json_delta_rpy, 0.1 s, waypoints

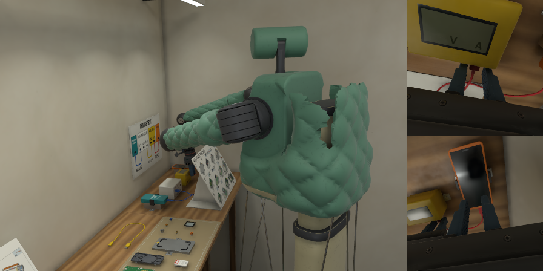R 996 -385 163, 0 0 -100, 44 -90 0, 21. L 850 -304 55, -10 -5 -99, 44 -90 0, 25. Base. Camera -624 1185 791, 66 -72 -23, -74 -67 -3

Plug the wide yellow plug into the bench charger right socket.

{"right": {"position": {"x": -0.5, "y": 3.1, "z": 12.8}, "rotation": {"roll": 0.2, "pitch": -0.6, "yaw": 0.0}}, "left": {"position": {"x": -3.3, "y": 6.1, "z": 29.5}, "rotation": {"roll": -0.2, "pitch": -0.1, "yaw": 0.5}}, "base": {"forward": -0.1, "left": 0.0, "turn_left": 0.0}}
